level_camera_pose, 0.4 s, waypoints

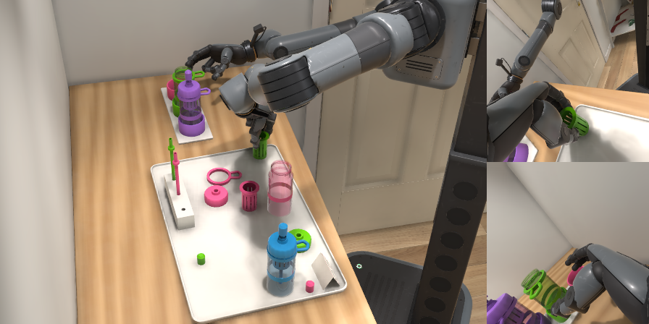R -117 1084 1711, -58 26 -77, -80 0 60, 76, tips 17 0 124, 28 92 125, 6 93 125, -13 40 67. L 42 1120 1447, -1 100 0, -42 -1 -91, 32, tips 17 -21 123, 25 -69 125, 6 -69 124, -13 -40 63. Camera 1183, 0 64 77, 100 0 0
R471771678442526423420500560076t500500500i500500500m500500500r500500500 L510780612499600500458499409032t500500500i500500500m500500500r500500500

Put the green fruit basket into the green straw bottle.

L510772612499600500458499409017t500496499i500503499m500502500r500499498
